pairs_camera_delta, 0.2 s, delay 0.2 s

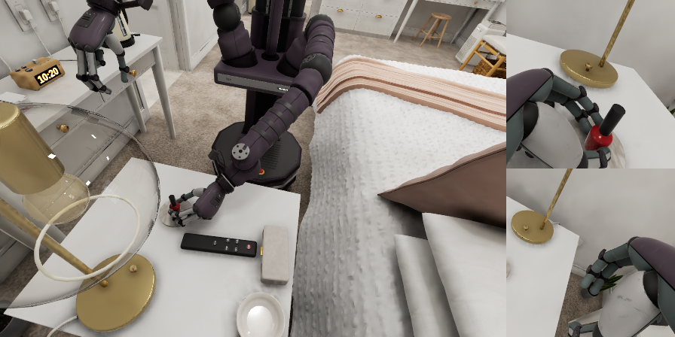R -345 -214 574, -8 67 74, -41 66 -63, 45, tips 15 12 140, 24 71 140, 6 72 141, -9 32 70, -22 32 62. L -228 118 687, -88 27 38, 8 -72 69, 22, tips 15 -20 140, 24 -58 141, 5 -57 140, -9 -36 58, -23 -36 51. Camera 1298, 8 -67 -74

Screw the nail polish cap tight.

R: grip=+1 thumb thumb_x=+0 thumb_y=+0 thumb_z=+0 index index_x=+0 index_y=+0 index_z=+1 middle middle_x=+0 middle_y=+0 middle_z=+0 ring ring_x=+0 ring_y=+0 ring_z=+0 little little_x=+0 little_y=+0 little_z=+0 | L: position x=+0 y=+0 z=+0 rotation rx=+0.0 ry=+0.0 rz=+0.0 grip=+6 thumb thumb_x=+0 thumb_y=+4 thumb_z=+0 index index_x=+0 index_y=-4 index_z=+0 middle middle_x=+0 middle_y=-4 middle_z=+0 ring ring_x=+0 ring_y=+0 ring_z=+0 little little_x=+0 little_y=+0 little_z=+0
